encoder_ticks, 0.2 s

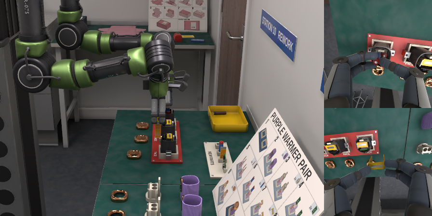R joints 2 -9 114 43 -102 98, 399 -154 155, 0 3 -100, 1 -100 -3, 26, tips 0 -22 130, 12 21 131, -12 21 131. L joints -9 -7 101 33 -84 98, 430 121 83, 7 10 -99, 3 -99 -10, 3, tips 0 10 129, 12 -9 131, -12 -10 131. Torso joints 741. Base. Camera 410 -1377 706, 0 92 -39, 100 1 1
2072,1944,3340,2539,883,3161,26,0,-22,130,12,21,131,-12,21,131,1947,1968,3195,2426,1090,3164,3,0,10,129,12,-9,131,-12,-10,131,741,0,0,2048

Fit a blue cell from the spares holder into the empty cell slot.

2072,1943,3342,2539,883,3161,11,0,2,114,12,1,120,-12,2,121,1955,2003,3161,2433,1043,3186,0,0,6,127,12,-7,129,-12,-5,129,741,0,0,2048
